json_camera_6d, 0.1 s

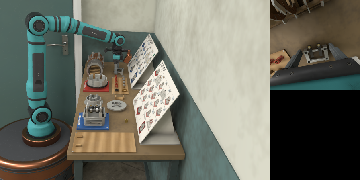R -136 -152 2033, -7 90 43, 4 -43 90, 91. Camera 776, 7 -90 -44
{"arm": {"position": [-0.136, -0.152, 2.033], "rotation": [-0.997, -0.078, 0.009, 0.042, -0.431, 0.901], "gripper": 0.091}}

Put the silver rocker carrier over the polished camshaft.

{"arm": {"position": [-0.136, -0.152, 2.033], "rotation": [-0.997, -0.077, 0.009, 0.042, -0.432, 0.901], "gripper": 0.051}}
